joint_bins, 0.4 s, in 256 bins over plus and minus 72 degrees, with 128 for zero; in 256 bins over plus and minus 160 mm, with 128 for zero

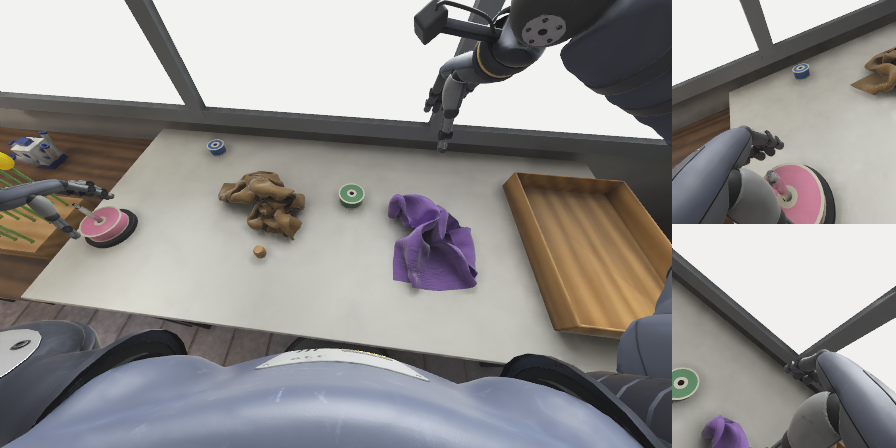R joints 95 46 -69 119 70 -98 67, 503 -158 281, 0 0 -100, 100 0 0, 96, tips 15 -12 123, 21 106 124, 4 106 125, -13 107 122, -28 104 102. L joints 51 98 -75 71 147 -53 -49, 399 628 75, -2 -33 -94, -100 7 -1, 96, tips 15 13 123, 21 -105 124, 4 -105 125, -13 -106 121, -28 -102 104. Torso joints 617. Base. Head 3 58. Camera 119 5 534, 53 3 -85, 6 -100 0

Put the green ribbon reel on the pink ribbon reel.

128 128 128 128 128 128 128 255 128 128 128 128 128 128 128 128 128 128 128 128 128 128 128 129 137 145 149 111 125 155 255 128 127 128 128 130 129 128 130 128 128 131 128 128 128 128 128 128 128 128 128 128
